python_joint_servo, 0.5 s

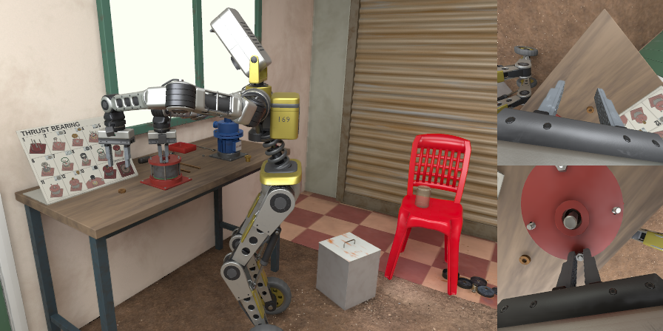R joints 75 -1 -76 79 -108 101 148, 424 73 119, 0 0 -100, -95 -31 0, 12. L joints 115 51 -122 84 -73 81 -63, 498 331 180, 0 0 -100, 100 -1 0, 51. Torso joints 400. Base. Camera -91 1579 591, 10 -95 -31, -99 -11 0
right.servo_j([1.303, -0.014, -1.321, 1.377, -1.883, 1.757, 2.586])
right.gripper.move(0.012)
left.servo_j([2.014, 0.893, -2.125, 1.466, -1.275, 1.406, -1.107])
left.gripper.move(0.051)
torso.move(0.400)
base.move(0.000, 0.000, 0.000)

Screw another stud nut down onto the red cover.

right.servo_j([1.348, -0.005, -1.379, 1.379, -1.830, 1.714, 1.928])
right.gripper.move(0.027)
